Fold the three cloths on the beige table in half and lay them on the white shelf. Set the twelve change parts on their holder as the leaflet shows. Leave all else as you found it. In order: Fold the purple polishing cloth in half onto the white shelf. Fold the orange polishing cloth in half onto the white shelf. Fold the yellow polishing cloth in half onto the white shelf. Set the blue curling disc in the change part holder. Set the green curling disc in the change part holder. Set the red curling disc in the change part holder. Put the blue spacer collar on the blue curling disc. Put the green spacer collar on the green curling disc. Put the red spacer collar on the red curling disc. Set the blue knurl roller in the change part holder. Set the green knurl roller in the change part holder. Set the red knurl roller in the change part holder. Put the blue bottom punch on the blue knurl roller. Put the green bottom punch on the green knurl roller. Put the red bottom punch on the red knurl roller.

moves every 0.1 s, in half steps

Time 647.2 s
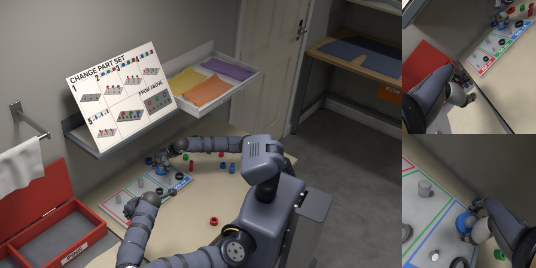C538 R468847625500600500418500558051t516514624i524580625m506580625r490543556l478542551e568803623 L458808514500600500558500419021t516471624i521435625m504436625r487435622l473433609e462754413

R500508500
R501508498
hold
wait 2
R501504498
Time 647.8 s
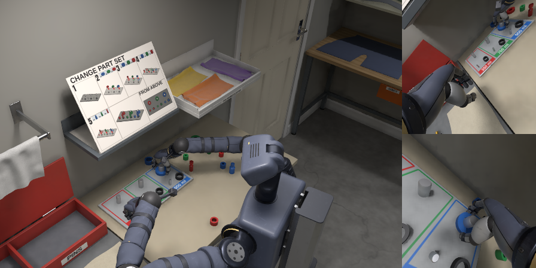C538 R468848625500600500419500558051t515514624i524580625m506580625r490543556l478542551e569803623 L458807514500600500558500419021t516471624i521435625m504436625r487435622l473433609e462754413

R501500498
R500496500
hold
R500496500
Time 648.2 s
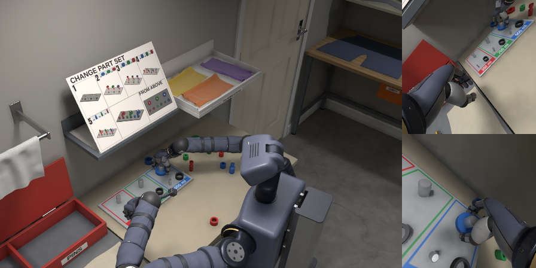C538 R468847625500600500419500558051t516514624i524580625m506580625r490543556l478542551e568803623 L458808514500600500558500419021t516471624i521435625m504436625r487435622l473433609e462754413

hold
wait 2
R500496500
R500492500
hold
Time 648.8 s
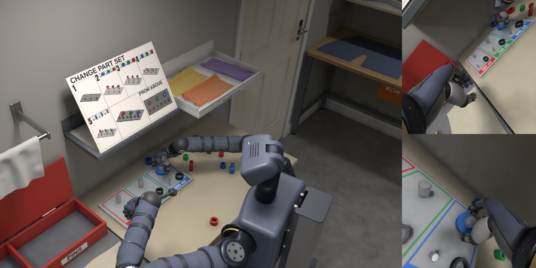C538 R468846625500600500419500558051t516514624i524580625m506580625r490543556l478542551e568803623 L458808514500600500558500419021t516471624i521435625m504436625r487435622l473433609e462754413

hold
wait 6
R501504498
R501506498
R500506500
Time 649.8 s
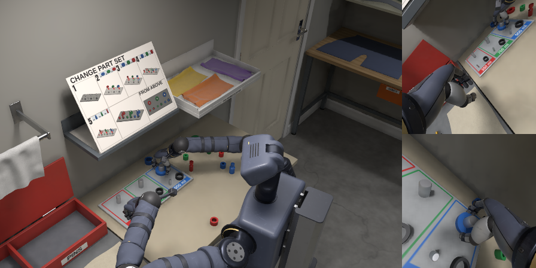C538 R468847625500600500419500558051t516514624i524580625m506580625r490543556l478542551e569803623 L458808514500600500558500419021t516471624i521435625m504436625r487435622l473433609e462754413

R500504500
R500504500
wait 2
Rt501517498i500491499m500492499
Rt500499500i500499500m500499500
Rt500499500i500501500m500501500
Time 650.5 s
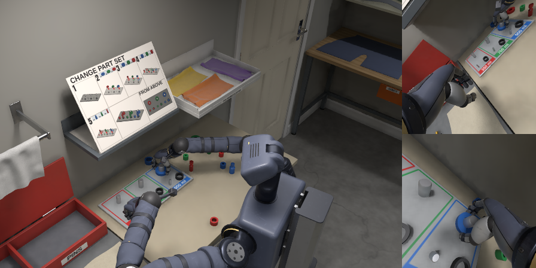C538 R468848625500600500419500558053t516513625i524581625m506581625r490543556l478542551e568803622 L458808514500600500558500419021t516471624i521435625m504436625r487435622l473433609e462754413

Rt500498500i499503500m500503500
Rt500498500i500504500m500504500
Rt500492500i500508500m500508500r500499502l500499501
Rt500490500i500509500m500512500r500496503l501497503
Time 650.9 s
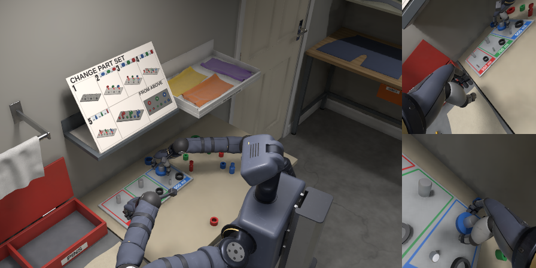C538 R468848625500600500419500558062t515509625i524586625m506585625r490543556l478541551e568804622 L458808514500600500558500419021t516471624i521435625m504436625r487435622l473433609e462754413

Rt500493500i500505500m500512500r500498506l501498505
Rm500509500r500499504
Rm500505499r500500503l500500502
Rt500501500m500502499r500500502l500500502
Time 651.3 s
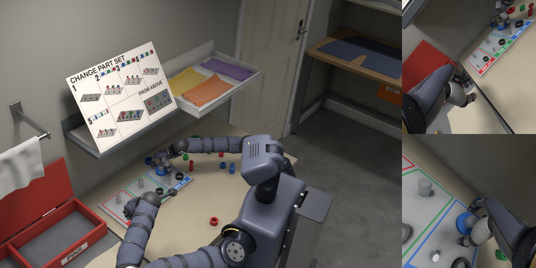C538 R468848625500600500419500558078t515502625i524591625m506598625r490540561l479539556e568804622 L458808514500600500558500419021t516471624i521435625m504436625r487435622l473433609e462754413

Rm500496500r500500502
Rm500494501r500500502
Rm500494501r500500502l500500502
Rr500500502
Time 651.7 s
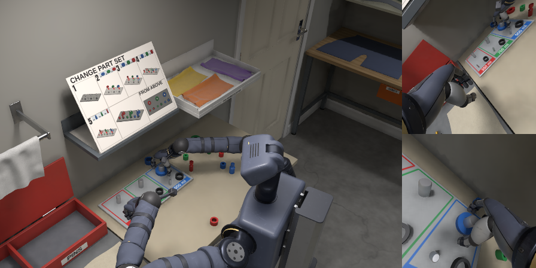C538 R468848625500600500419500558075t515502625i524591625m506593625r490540564l478539558e568804622 L458808514500600500558500419021t516471624i521435625m504436625r487435622l473433609e462754413

R500490500m500498500r500500502
R500474500m500498500l501500501
R502460501m500499500
R500452500
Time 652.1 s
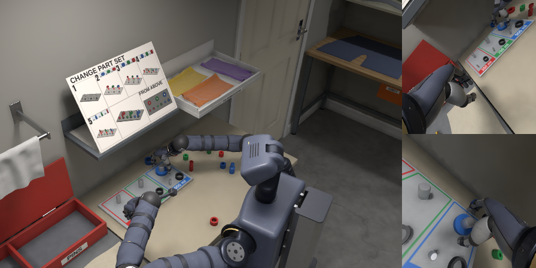C538 R468843625500600500419500558074t515503625i524591625m506591626r490540566l479539559e568802623 L458808514500600500558500419021t516471624i521435625m504436625r487435622l473433609e462754413

R509450512
R522450534
R535464556500502500500
R543482570e544476515
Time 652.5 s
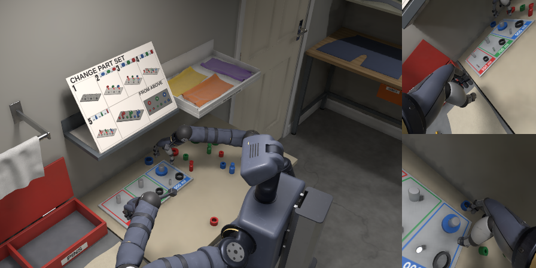C538 R472833632500600500419500559074t515503625i524591625m506591626r490540566l479539559e572797625 L458808514500600500558500419021t516471624i521435625m504436625r487435622l473433609e462754413

R546498575500502500500
R548500576500504500500m500501500
R548502576
R548500576500502500500
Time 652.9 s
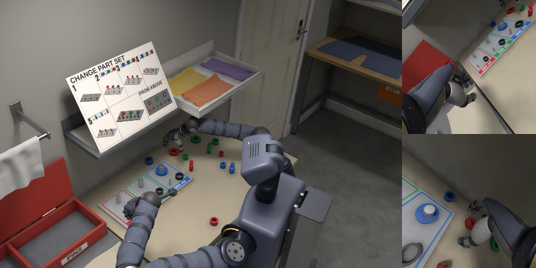C538 R483833649500600500420500560074t515503625i524591625m506591626r490540566l479539559e582794628 L458808514500600500558500419021t516471624i521435625m504436625r487435622l473433609e462754413

R547500578500504500500
R548500576
R548500576500502500500
R548500576500504500500
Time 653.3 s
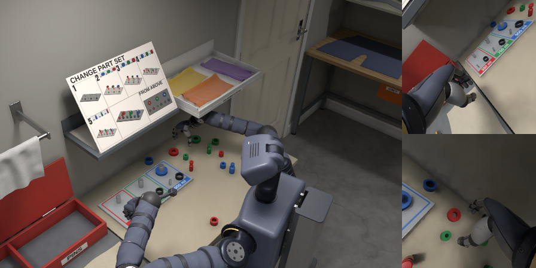C538 R493833666500600500421500562074t515503625i524591625m506592626r490540566l479539559e589792628 L458808514500600500558500419021t516471624i521435625m504436625r487435622l473433609e462754413

R548502576
R548502576500504500500
R546506575
R545514574e502492501
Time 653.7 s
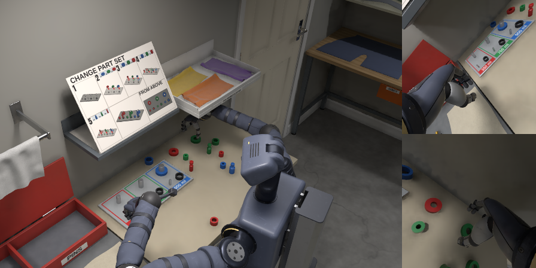C538 R504834683500600499423501564074t515503625i524591625m506592626r490540566l479539559e592791628 L458808514500600500558500419021t516471624i521435625m504436625r487435622l473433609e462754413

R536536559502502501500
R522562534
R509568514501502498500
R502546504
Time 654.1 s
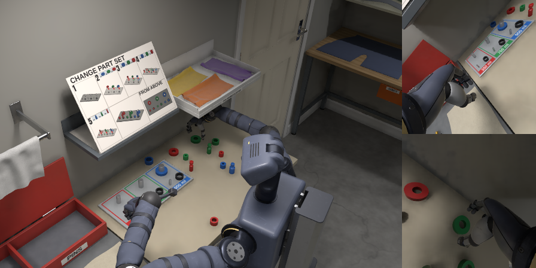C538 R509845692500600500424500565074t515503625i524591625m506592626r490540566l479539559e591794628 L458808514500600500558500419021t516471624i521435625m504436625r487435622l473433609e462754413

R500528500
R501518498
R501514498
R500510500
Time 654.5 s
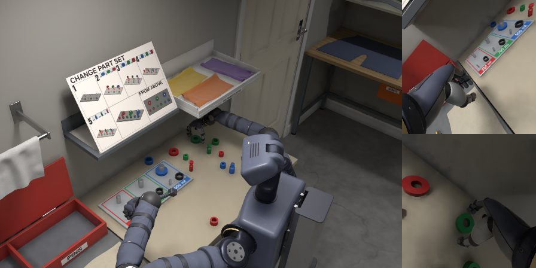C538 R509850692500600500424500565074t515503625i524591625m506592626r490540566l479539559e591796627 L458808514500600500558500419021t516471624i521435625m504436625r487435622l473433609e462754413

R500506500
R498502499
hold
hold
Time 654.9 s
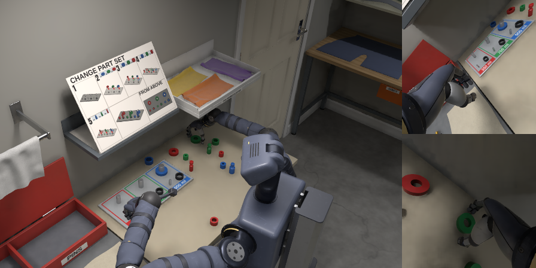C538 R509851692500600500424500565074t515503625i524591625m506592626r490540566l479539559e590796627 L458808514500600500558500419021t516471624i521435625m504436625r487435622l473433609e462754413

hold
R500500500t500504500i500495500m500495500
hold
Rt500504500i500495500m500495500
Rt500504500i500495500m500495500
